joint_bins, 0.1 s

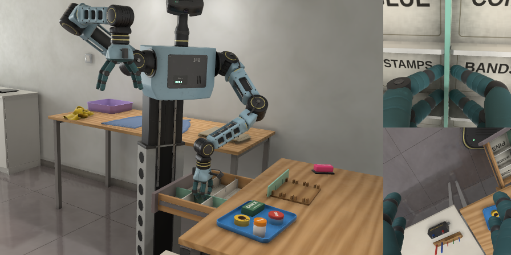R joints 15 125 -5 112 -54 89 105, 358 -405 1252, 0 0 -100, 0 100 0, 112, tips 19 -66 131, 19 66 131, -19 66 131, -19 -66 131. L joints 52 10 -113 87 -127 68 33, 276 3 762, -4 6 -100, 49 -87 -7, 6, tips 19 11 130, 19 -10 131, -19 -11 131, -19 11 130. Torso joints 819. Base. Camera 1585 -885 1411, -83 52 -22, 52 85 5

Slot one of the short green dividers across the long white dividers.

128 128 128 128 128 128 128 255 128 128 128 128 128 128 128 128 128 128 128 128 128 128 128 128 128 128 128 28 128 128 128 128 126 128 128 127 128 128 129 128 128 128 128 128
